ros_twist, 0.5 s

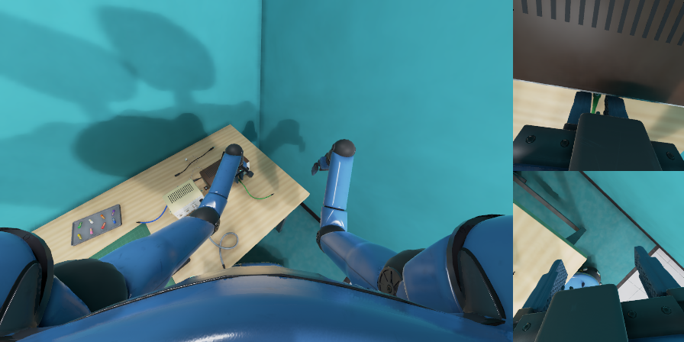R 556 -344 160, 22 -6 -97, -1 -100 6, 94. L 587 82 58, 0 0 -100, 63 -78 0, 22. Base. Camera 101 -2 852, 56 -2 -83, -3 -100 0

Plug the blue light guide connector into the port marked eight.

right_twist: {linear: {x: 0.000, y: 0.000, z: 0.000}, angular: {x: 0.00, y: 0.00, z: 0.00}}
right_gripper: {position: 0.094}
left_twist: {linear: {x: -0.007, y: 0.002, z: 0.061}, angular: {x: -0.01, y: 0.00, z: -0.01}}
left_gripper: {position: 0.029}
cmd_vel: {linear: {x: 0.000, y: 0.000}, angular: {z: 0.000}}
